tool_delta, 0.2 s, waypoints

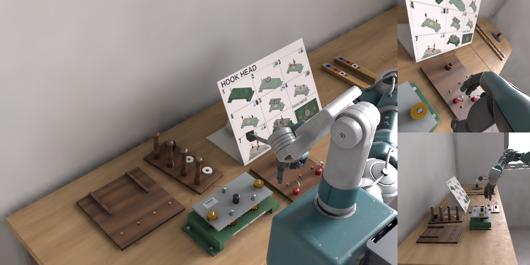R 276 1163 1191, 0 100 -1, 47 1 88, 57, tips 14 11 124, 23 82 125, 7 83 125, -10 40 66, -22 39 59. Base. Camera 1300, 1 65 76, 100 -2 0

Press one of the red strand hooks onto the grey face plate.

R477539518499500501501t500500500i500500500m500500500r500500499l500500500
